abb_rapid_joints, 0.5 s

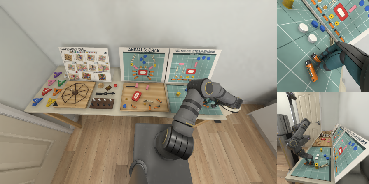R joints 22 67 -56 88 -80 -72 65, 392 -376 19, 0 0 -100, 100 7 0, 9, tips 13 29 104, 17 51 105, 4 51 105. Torso joints 480. Base. Camera 10 161 700, 56 2 -83, 4 -100 0
MoveAbsJ [21.5,67.1,-56.3,87.6,-79.6,-71.7,65.1], vmax, fine, tool0;
g_MoveTo 9.0;
Set_thumb [12.5,29.3,104.4];
Set_index [17.2,50.6,105.2];
Set_middle [3.8,51.1,105.1];
Set_torso [480.3];
Set_base [0.0,0.0,0.0];

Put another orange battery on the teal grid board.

MoveAbsJ [21.5,66.8,-56.5,87.7,-79.8,-71.9,65.3], vmax, fine, tool0;
g_MoveTo 15.8;
Set_thumb [12.1,26.0,104.7];
Set_index [17.3,54.0,105.3];
Set_middle [3.8,55.3,105.2];
